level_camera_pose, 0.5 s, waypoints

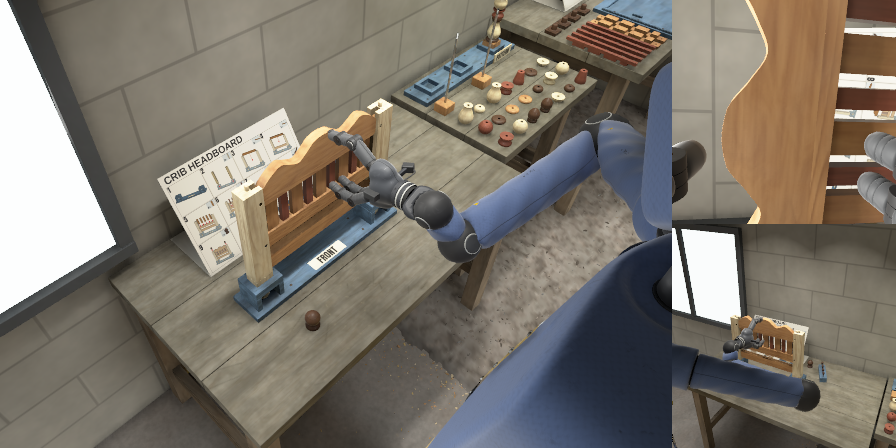R 12 808 928, -70 14 70, 10 99 -10, 108, tips 0 -66 177, 15 65 178, -15 64 178. Base. Camera 1889, 1 74 68, 100 -1 0
R503702482430514570510599490108t500500500i500500500m500500500 B500500500

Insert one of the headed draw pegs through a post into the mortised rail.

R505697487431521570510598480083t500512500i500486500m500488500
